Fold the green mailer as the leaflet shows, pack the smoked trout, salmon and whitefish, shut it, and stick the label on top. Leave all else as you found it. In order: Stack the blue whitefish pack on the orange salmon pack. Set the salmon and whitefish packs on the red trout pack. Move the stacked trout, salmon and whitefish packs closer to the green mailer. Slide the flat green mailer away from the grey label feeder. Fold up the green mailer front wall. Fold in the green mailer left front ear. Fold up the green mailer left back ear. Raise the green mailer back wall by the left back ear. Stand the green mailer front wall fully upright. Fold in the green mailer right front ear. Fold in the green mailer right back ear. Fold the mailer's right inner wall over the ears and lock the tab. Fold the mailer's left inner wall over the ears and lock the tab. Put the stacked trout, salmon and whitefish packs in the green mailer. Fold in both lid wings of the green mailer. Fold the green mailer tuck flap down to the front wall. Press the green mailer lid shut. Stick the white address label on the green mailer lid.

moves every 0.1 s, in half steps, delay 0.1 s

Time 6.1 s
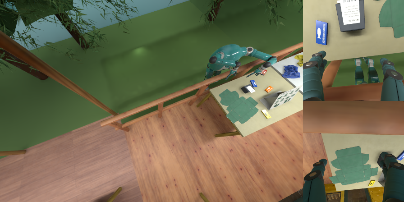C567 R770830473514597480591495541126t500425646i512574647m488574647e691774509 L864846487500600501402500482126t500575645i512426647m488426647e921810529

R485494485490512508500e502504495
R489496489493510505500e504498498
R495498493497506503500
hold
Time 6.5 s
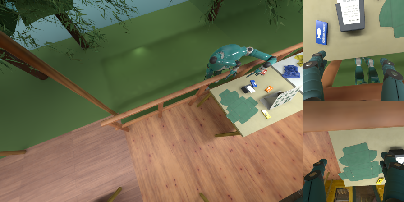C567 R769829471509597476594500535126t500425646i512574647m488574647e691774508 L864845487500600501402500482126t500575645i512426647m488426647e921810529

hold
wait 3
B500501499
B500502499
R500500500 B500503498
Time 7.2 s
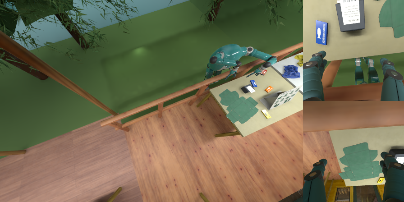C567 R769830471509597476594500535126t500425646i512574647m488574647e692774508 L864846487500600501402500482126t500575645i512426647m488426647e921810529

B500504498
B500505497
B499506497
B499507496
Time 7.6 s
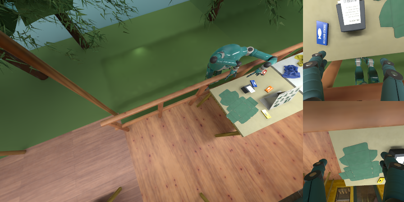C567 R770830472509597476594500534126t500425646i512574647m488574647e693774510 L865846487500600501401500483126t500575645i512426647m488426647e923810529

B500508496
B500509495
B500509495
B499509494
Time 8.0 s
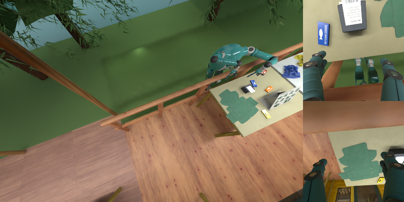C567 R772830473509597476594500533126t500425646i512574647m488574647e695774512 L867846487500600501401500484126t500575645i512426647m488426647e925810528

B499510494
B499510494
B500511494
B500511494
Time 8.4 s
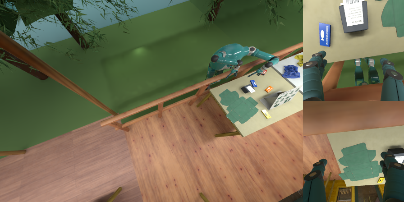C567 R774829475508597476595500531126t500425646i512574647m488574647e698774515 L870846487500600501401500486126t500575645i512426647m488426647e929810526

B500511494
B499511494
B499510494
B499510494
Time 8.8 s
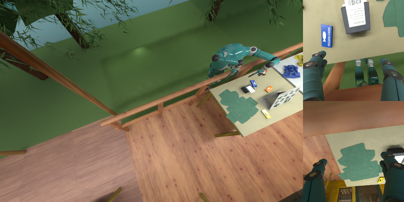C567 R777830477508597476595500530126t500425646i512574647m488574647e702774518 L873846487500600501401500488126t500575645i512426647m488426647e932810525

B500510494
B500510495
B500509495
B499508495
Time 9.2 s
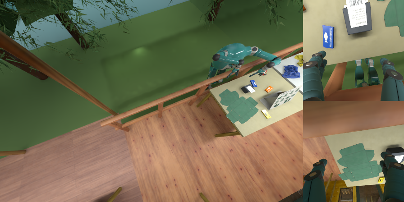C567 R779830478507597475596500528126t500425646i512574647m488574647e705774520 L875846486500600501401500489126t500575645i512426647m488426647e935810524

B499507496
B500506496
B500506497
B500505497
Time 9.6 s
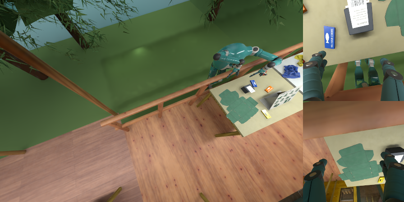C567 R780830479507597475596500527126t500425646i512574647m488574647e707774522 L877846486500600501400500491126t500575645i512426647m488426647e937810523

B500504498
B500503498
hold
hold
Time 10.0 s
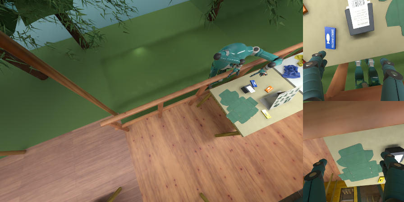C567 R781830479507597475596500526126t500425646i512574647m488574647e708774523 L878846486500600501400500491126t500575645i512426647m488426647e938810522

hold
hold
hold
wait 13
L530528499500502500500t500496500i500504500m500504500e524492527
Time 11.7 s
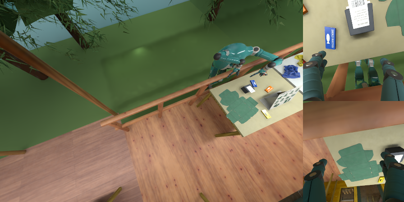C567 R781830479507597475596500527126t500425646i512574647m488574647e708774523 L877846486500600501400500491126t500575645i512426647m488426647e938810522

L559556497500504500500t500488500i500512500m500512500e545498551
L575568497500504500500t500488500i500512500m500512500
L573568498498504501500t500490500i500511500m500511500
L572568496498504501500t500493500i500511500m500511500
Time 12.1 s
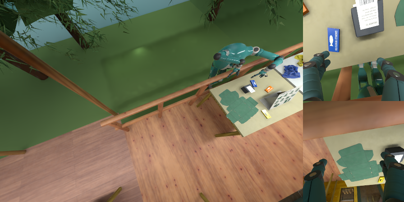C567 R781830479507597475596500527126t500425646i512574647m488574647e708774523 L891859485500600501400500494107t500563646i512439647m488439647e947812533

L572568496499504498500t500494500i500510500m500510500
L572566496499504498500t500495500i500504500m500504500
L573566498500504500500t500494500i500504500m500504500
L573566498498504501500t500502500i500502500m500502500
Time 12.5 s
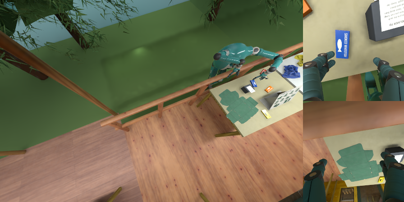C567 R781830479507597475596500527126t500425646i512574647m488574647e708774523 L905871485500600500400500497092t500556646i512447647m488447647e953815543

L566562497497504499500t500494501i500509500m500509500
L540540498t500497500i500501500m500501500
L515514500500502500500t500494500i500503500m500503500
Lt500499499i500497500m500497500
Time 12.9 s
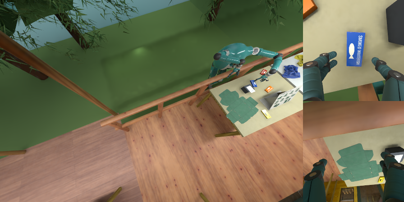C567 R781830479507597475596500527126t500425646i512574647m488574647e708774523 L916882485500600500400500499083t500552646i512452647m488452647e955816548

hold
hold
hold
L497544497t500497500i500501500m500501500
L495584493t500489500i500507500m500507500
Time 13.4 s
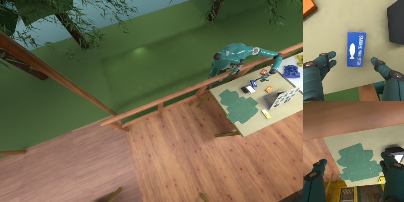C567 R781829479507597475596500527126t500425646i512574647m488574647e708774523 L916882484500600500400500500085t500552646i512450647m488450647e955818547

L496588495t500498500i500501500m500501500
L499564498t500491500i500507500m500507500
L500534500t500503500i500500499m500500499
L500512500t500498500i500505500m500505500
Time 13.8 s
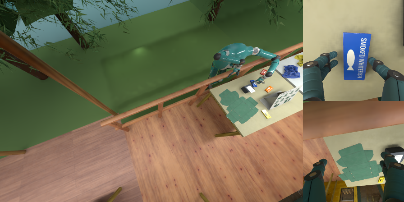C567 R781830479507597475596500527126t500425646i512574647m488574647e708774523 L915899484500600500400500500073t500544646i512454647m488454647e954825546

L500502500t500504500i500498500m500498500
hold
Lt500497500i500504500m500504500
Lt500489500i500512500m500512500
hold
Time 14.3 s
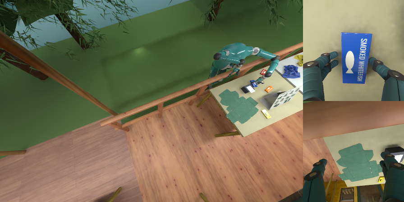C567 R781830479507597475596500526126t500425646i512574647m488574647e708774523 L915899484500600500400500500068t500543646i512458647m488457647e954825546

Lt500498500i500512500m500512500
Lt500499500i500501500m500499500
Lt500495499i500502500m500501500
Lt500489498i500503499m500502499
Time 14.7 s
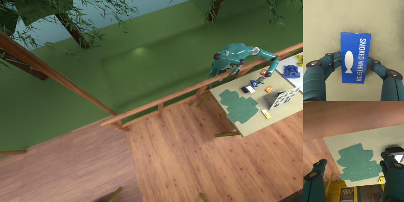C567 R781830479507597475596500526126t500425646i512574647m488574647e708774523 L915899484500600500400500500060t500540646i512464647m488464647e954825546

Lt500489498i500505499m500504499
L500494500t500488498i500509499m500508499
L506456498500502500500
L512420493500506500500i500510499
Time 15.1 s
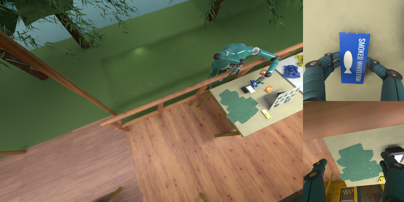C567 R781830479507597475596500527126t500425646i512574647m488574647e708774523 L915898484500600500400500500057t500537645i512463647m488463646e954823546

L532428478500518500500
L552464468500530500500
L564486461500536500500
L565494458500538500500
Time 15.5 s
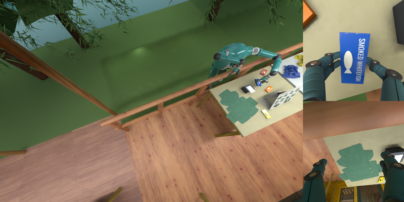C567 R781830479507597475596500526126t500425646i512574647m488574647e708774523 L925886478500600500402500519057t500537645i512463647m488463646e954819546

L563498459500538500500
L564498461499538498500
L564498461499538498500
L564498461499538498500
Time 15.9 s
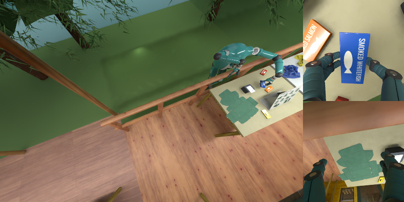C567 R781830479507597475596500526126t500425646i512574647m488574647e708774523 L937886470500600500409500542057t500537645i512463647m488463646e952820542

L563498459499538498500
L563498459499538498500
L563498459499538498500
L564498461499538498500
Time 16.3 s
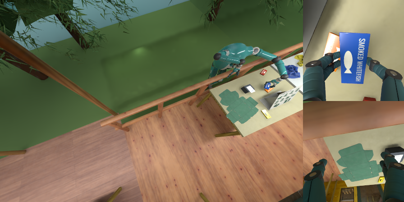C567 R781829479507597475596500526126t500425646i512574647m488574647e708774523 L951885461500600500424500566057t500537645i512463647m488463646e948822534

L560498462499536498500
L556498464499534498500
L540500477499522498500
L518500491499510498500
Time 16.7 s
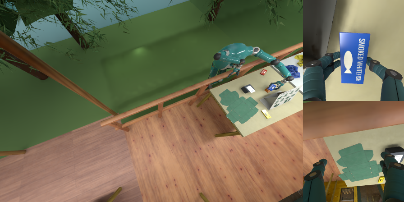C567 R781830479507597475596500526126t500425646i512574647m488574647e708774523 L964885453500600500444500583057t500537645i512463647m488463646e938822523

hold
hold
L499518503
L497538503
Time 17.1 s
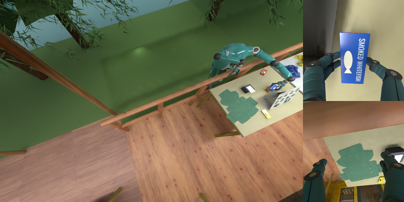C567 R781829479507597475596500527126t500425646i512574647m488574647e708774523 L964885453500600500445500584057t500537645i512463647m488463646e938823523

L497550503
L497544503
L497528503
hold
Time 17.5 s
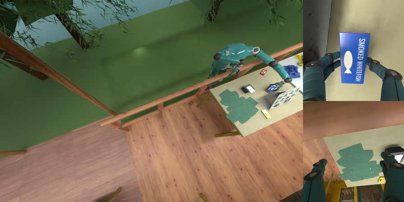C567 R781830479507597475596500527126t500425646i512574647m488574647e708774523 L964895454500600500445500584057t500537645i512463647m488463646e938827523

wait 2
Lt500492499i500507499m500506499
Lt500497500i500502500m500502500
Lt500501500i500499500m500499500
Lt500502500i500498500m500498500
Lt500503500i500497500m500497500
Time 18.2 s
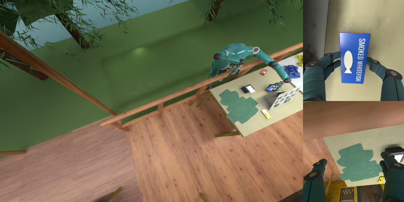C567 R781830479507597475596500526126t500425646i512574647m488574647e708774523 L963895454500600500445500584059t500539646i512462647m488462647e938827523

Lt500504500i500496500m500496500
Lt500507500i500493500m500493500
hold
hold
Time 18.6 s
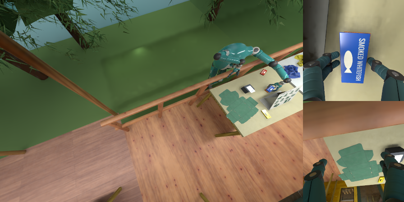C567 R781830479507597475596500527126t500425646i512574647m488574647e708774523 L963895454500600500445500584072t500545646i512456647m488456647e938827523

hold
L500502500
L500516500
L500528500
L500522500
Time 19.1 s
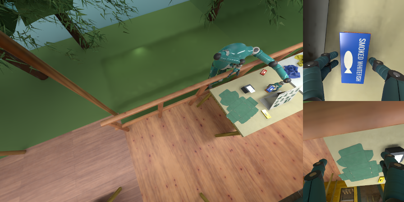C567 R781830479507597475596500527126t500425646i512574647m488574647e708774523 L963897454500600500445500584075t500547646i512455647m488455646e937828523

hold
hold
hold
Lt500492500i500508500m500509500
Lt500488500i500512500m500512500
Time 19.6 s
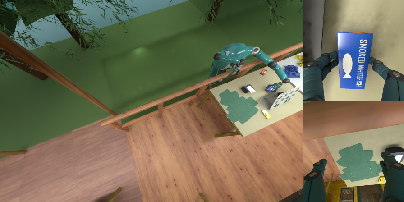C567 R781830479507597475596500527126t500425646i512574647m488574647e708774523 L963899454500600500445500584072t500545646i512456647m488456647e937829523

Lt500488500i500512500m500512500
Lt500500499i500507500m500506500
Lt500498499i500500499m500501499
Lt500492499i500503499m500504499
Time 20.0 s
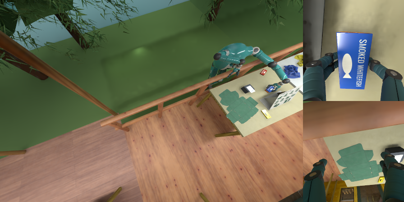C567 R781830479507597475596500527126t500425646i512574647m488574647e708774523 L963899454500600500445500584059t500541645i512464647m488464647e937829523

Lt500485498i500506499m500507499
Lt500487498i500507499
L502476504t500486498i500511499m500512499
L503434512i500512498
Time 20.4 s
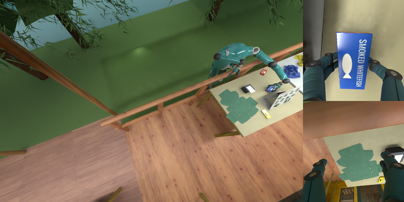C567 R781830479507597475596500526126t500425646i512574647m488574647e708774523 L963898454500600500445500584057t500537645i512464647m488464646e938828523

L507420538500496500500
L511446575501494502500m500512498
L518480601501494502500
L519494609501492502500
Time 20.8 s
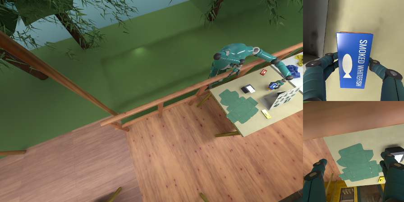C567 R781830479507597475596500527126t500425646i512574647m488574647e708774523 L966886467501600500442500582056t500538645i512464646m488464647e952821541

L516498612501492502500
L516498612500492500500
L518498612500494500500
L518496612501494502500
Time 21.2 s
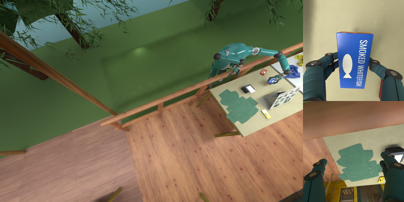C567 R781830479507597475596500527126t500425646i512574647m488574647e708774523 L970886491501600500438501578056t500538645i512464646m488464647e960810564

L518498612501492502500
L518498612501492502500
L517498610501492502500
L519496609500492500500
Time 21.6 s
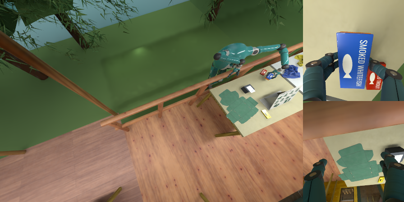C567 R781830479507597475596500526126t500425646i512574647m488574647e708774523 L974886515500600500433500575056t500538645i512464646m488464647e958791579

L520498611500492500500
L520498611500494500500
L515498589502494499500
L508498546
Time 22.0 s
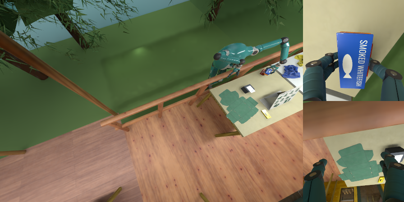C567 R781830479507597475596500527126t500425646i512574647m488574647e708774523 L978885538501600499430501571056t500538645i512464646m488465647e951776587

hold
L500498500
hold
L500508500
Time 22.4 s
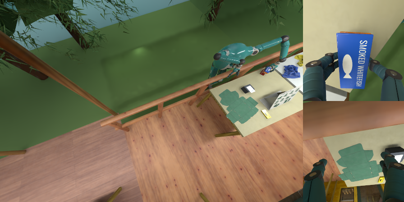C567 R781830479507597475596500527126t500425646i512574647m488574647e708774523 L978885539500600500429500571056t500538645i512464646m488465647e950775587

L500526500
L500542500
L499546498
L500538500
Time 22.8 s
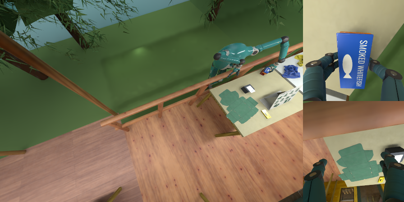C567 R781830479507597475596500527126t500425646i512574647m488574647e708774523 L978893539500600500429500571056t500538645i512464646m488465647e953780585

L500518500
L500504500
hold
hold
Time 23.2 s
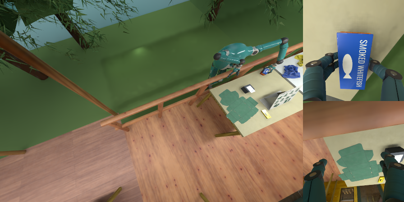C567 R781830479507597475596500526126t500425646i512574647m488574647e708774523 L978895539501600500429500571059t500539645i512463647m488464646e954781584

Lt500492499i500505500m500506499
Lt500499500i500501500m500501500
Lt500501500i500499500m500499500
Lt500503500i500498500m500498500
Lt500503500i500496500m500496500
Lt500507500i500492500m500492500
Li500492500m500492500
hold
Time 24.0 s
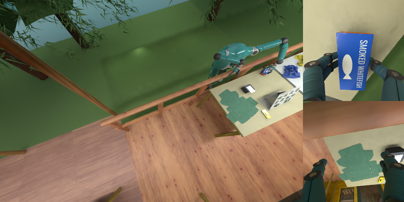C567 R781830479507597475596500527126t500425646i512574647m488574647e708774523 L978895539501600500429500571068t500544646i512458647m488458647e954782584

hold
Li500499500m500499500
L500506500
L500520500
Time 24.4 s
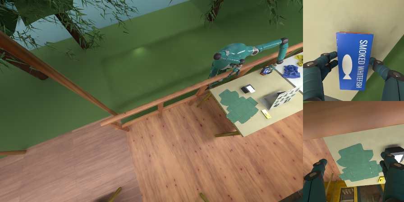C567 R781829479507597475596500527126t500425646i512574647m488574647e708774523 L978896539501600500429500571075t500547645i512455647m488455646e954782584

L500526500
L502516499
Lt500499500
L500500500
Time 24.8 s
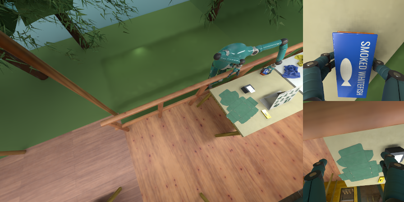C567 R781830479507597475596500526126t500425646i512574647m488574647e708774523 L978899539500600500429500571076t500548645i512455647m488455646e955784583

hold
Lt500499500i500508500m500508500
Li500512500m500512500
Li500512500m500512500
Li500507500m500507500
Lt500495500i500499500m500499500
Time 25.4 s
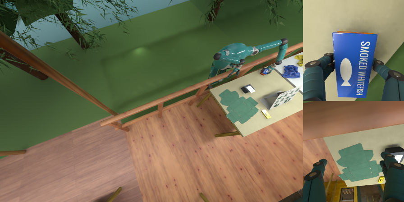C567 R781830479507597475596500526126t500425646i512574647m488574647e708774523 L978899539500600500429500571065t500548645i512465647m488465647e955784583

Lt500490500i500501500m500501500
Lt500485499i500505499m500505499
Li500507499m500507499
Lt500486498i500512498m500513498
